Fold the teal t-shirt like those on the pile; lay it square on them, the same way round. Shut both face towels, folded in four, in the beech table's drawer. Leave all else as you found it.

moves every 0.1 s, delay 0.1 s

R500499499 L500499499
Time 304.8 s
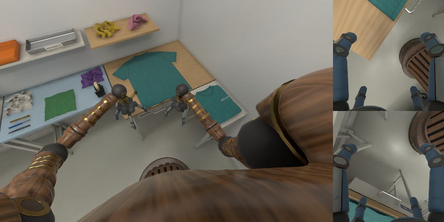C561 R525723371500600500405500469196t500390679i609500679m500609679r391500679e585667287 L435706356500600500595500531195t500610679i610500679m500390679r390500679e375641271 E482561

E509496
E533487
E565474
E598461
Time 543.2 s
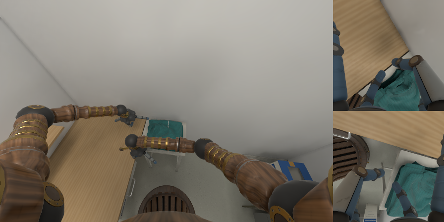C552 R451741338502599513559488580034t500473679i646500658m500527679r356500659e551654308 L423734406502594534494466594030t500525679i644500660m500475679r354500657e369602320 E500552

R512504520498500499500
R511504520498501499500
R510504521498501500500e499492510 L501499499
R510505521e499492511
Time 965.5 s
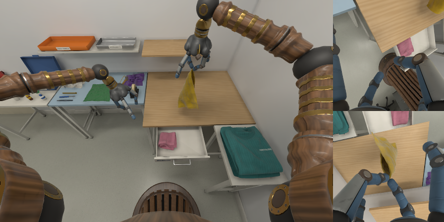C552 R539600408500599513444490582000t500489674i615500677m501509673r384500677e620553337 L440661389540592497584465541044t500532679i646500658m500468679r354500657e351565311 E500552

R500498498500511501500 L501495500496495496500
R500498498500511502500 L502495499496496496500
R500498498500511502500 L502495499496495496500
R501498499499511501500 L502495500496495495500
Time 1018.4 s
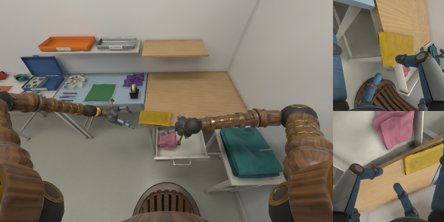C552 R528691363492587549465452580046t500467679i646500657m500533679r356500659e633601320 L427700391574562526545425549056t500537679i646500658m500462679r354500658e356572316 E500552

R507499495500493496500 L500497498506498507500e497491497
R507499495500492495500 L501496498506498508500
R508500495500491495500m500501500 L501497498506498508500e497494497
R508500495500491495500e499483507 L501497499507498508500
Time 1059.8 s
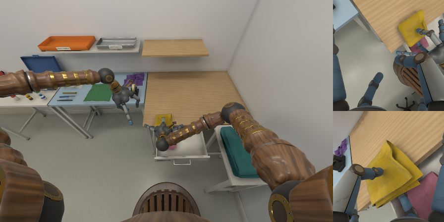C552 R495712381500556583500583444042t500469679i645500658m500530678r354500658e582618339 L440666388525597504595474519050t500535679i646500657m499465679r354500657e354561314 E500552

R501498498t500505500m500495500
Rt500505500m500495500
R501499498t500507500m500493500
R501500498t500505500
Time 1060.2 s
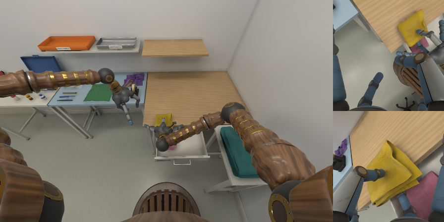C552 R495712381500556583500583444030t500476679i646500657m500525679r354500658e582618339 L440666388525597504595474519050t500535679i646500657m499465679r354500657e354561314 E500552

Rt500505500m500494500
R501500498t500505500m500494500
Rt500505500m500494500
R500499498t500505500m500494499
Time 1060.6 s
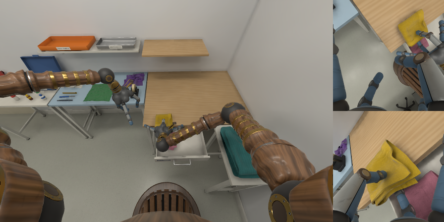C552 R495712380500556583500583444018t500482679i646500657m500519680r354500658e582619338 L440666388525597504595474519050t500535679i646500657m499465679r354500657e354561314 E500552

Rt500506499m500493499
Rt500507499m500493499
Rt500507499m500493499
Rt500508496i500500501m500490495
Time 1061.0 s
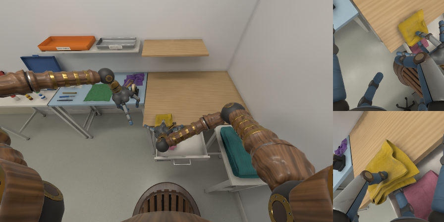C552 R495712380500556583500583444011t500485680i646500657m500515680r354500658e582619338 L440666388525597504595474519050t500535679i646500657m499465679r354500657e354561314 E500552

Rt500519489i497500503m500474484r503500503
Rt500529480i493500506m500460471r507500506
Rt500532478i492500506m500457467r508500507
Ri492500506r508500506
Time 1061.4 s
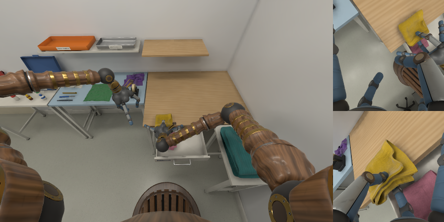C552 R495712380500556583500583444006t500487680i643500660m501512680r356500660e582619338 L440666388525597504595474519050t500535679i646500657m499465679r354500657e354561314 E500552

Ri492500506r508500506
Ri492500505r508500506
Ri492500505r508500505
Ri492500505r508500505
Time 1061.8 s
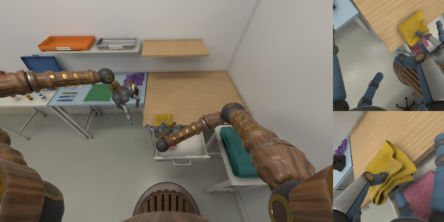C552 R495712380500556583500583444005t500487680i634500667m501512679r366500667e582619338 L440666388525597504595474519050t500535679i646500657m499465679r354500657e354561314 E500552

Ri492500505
Ri492500505r506500504
R501499499i491500504r506500503
R501494498i491500504
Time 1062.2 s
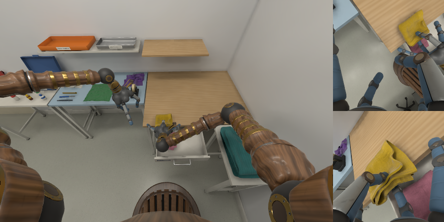C552 R495712380500556583500583444005t500487680i624500673m501512679r374500672e582619338 L440666388525597504595474519050t500535679i646500657m499465679r354500657e354561314 E500552

R501488498499500500500r502500501
R502485497498500500500r503500501
R502485496497500500500m499460468r504500501
R501485496497500500500r503500501
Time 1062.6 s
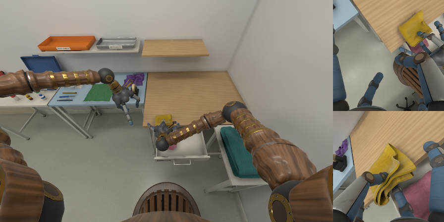C552 R495708379500558582500582442004t500487680i616500676m501511679r379500675e584616339 L440666388526597504595474519050t500535679i646500657m499465679r354500657e354561314 E500552

R501484496497501500500r503500501
R501483494497501500500
R502482492497500500500
R503481491496500500500
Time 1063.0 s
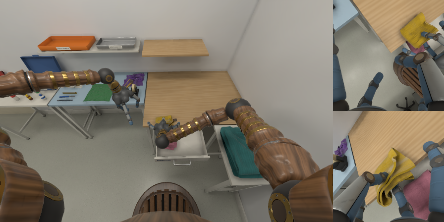C552 R495702377501562579499579438004t500488680i616500677m501511679r383500676e586613341 L440666388526597504595474519050t500535679i646500657m499465679r354500657e354561314 E500552

R503481490495500500500
R503484489495500500500
R504487489496500500500
R508490488497500500500
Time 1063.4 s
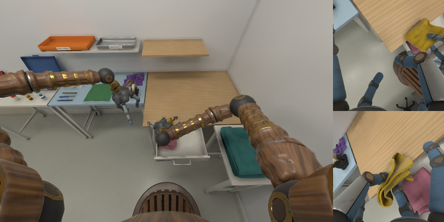C552 R496694373500567574499574433004t500488680i616500677m501512679r384500677e590608342 L440666388526597504595474519050t500535679i646500657m499465679r354500657e354561314 E500552

R513492488498500500500
R518494487497500500500
R522495488
R522496491498500500500
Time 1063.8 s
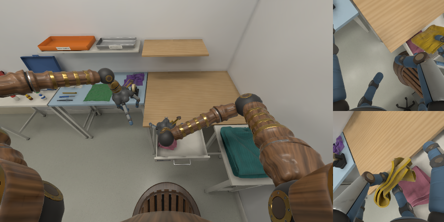C552 R501691368500570571499571430004t500488680i616500677m501512679r384500677e596606341 L440666388526597504595474519050t500535679i646500657m499465679r354500657e354561314 E500552

R522497494498500500500
R522499496
R522500497499500499500
R523499497
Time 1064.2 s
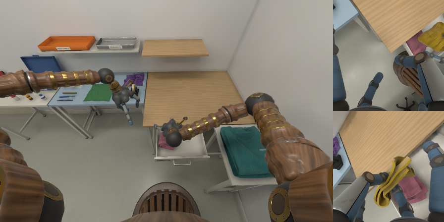C552 R511690365500572569499569428004t500488680i616500677m501512680r384500677e605603338 L439666388526597504595474519050t500535679i646500657m499465679r354500657e354561314 E500552

R524500497499501500500
R524500497498501500500
R524500498
R524500499499500500500
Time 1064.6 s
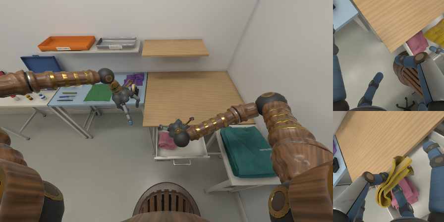C552 R520690364501573568499568427004t500488680i616500677m501512680r384500677e614599335 L439666388526597504595474519050t500535679i646500657m499465679r354500657e354561314 E500552

R523500498
R523500498499500500500
R523500498
R523501499499500500500
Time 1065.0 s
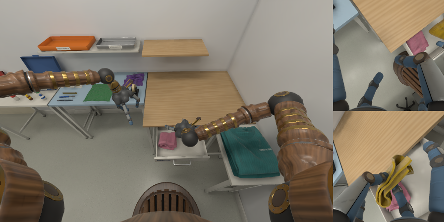C552 R530691364501574567499567426004t500488680i616500677m501512680r384500677e623594331 L439666388526597504595474519050t500535679i646500657m499465679r354500657e354561314 E500552

R523502499
R523503499499500500500
R522504499498500500500
R520505499
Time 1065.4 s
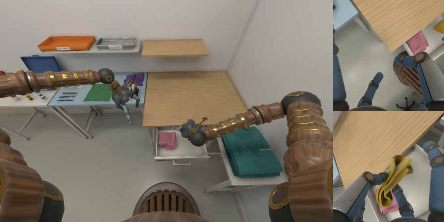C552 R540692364501575566499566425004t500488680i616500677m501512680r384500677e631589327 L439666388526597504595474519050t500535679i646500657m499465679r354500657e353561314 E500552

R518505499
R515505498499500500500
R512506498
R509507499499500500500
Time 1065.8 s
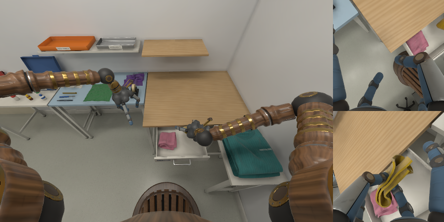C552 R548694364500576565499565424004t500488680i616500677m501512680r384500677e636586323 L439666388525597504595474519050t500535679i646500657m499465679r354500657e353561314 E500552

R507510499498500500500
R507512499
R506514499499500500500
R504514498498500500500
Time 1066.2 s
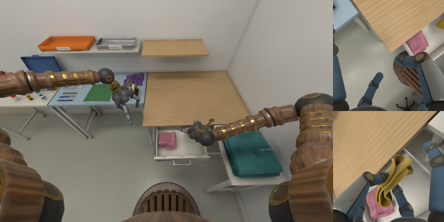C552 R552699364500578563499563422004t500488680i616500677m501512680r384500677e638587321 L439666388525597504595474519050t500535679i646500657m499465679r354500657e353561314 E500552

R503513498
R502508499m499459467
hold
hold
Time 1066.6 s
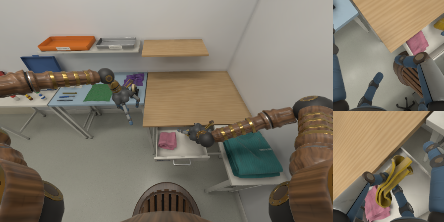C552 R553704363500579562499562421004t500488680i616500677m501512680r384500677e638589320 L439666388525597504595474519050t500535679i646500657m499465679r354500657e353561314 E500552

hold
hold
hold
hold
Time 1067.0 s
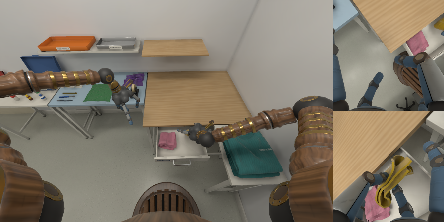C552 R553704363500579562499562421004t500488680i616500677m501512680r384500677e638589320 L439666388525597504595474519050t500535679i646500657m499465679r354500657e353561314 E500552

hold
hold
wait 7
R500500499
R499501500
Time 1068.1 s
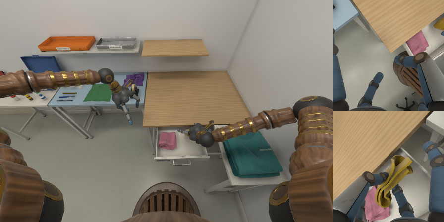C552 R553704363500579562499562421004t500488680i616500677m501512680r384500677e638589320 L439666388525597504595474519050t500535679i646500657m499465679r354500657e353561314 E500552

R499502502
R500503503
R500504503e498505500
R499504503e500507498
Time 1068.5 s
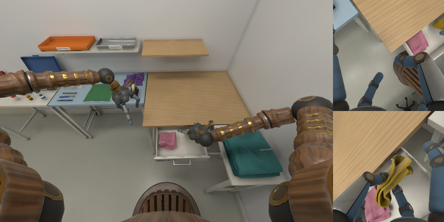C552 R553706365501579562499562421004t500488680i616500677m501512680r384500677e637590321 L439666388525597504595474519050t500535679i646500657m499465679r354500657e353561314 E500552

R499503502e500508497
R500503502e500507497
R500504502e500507497
R500505502499500500500e500507497
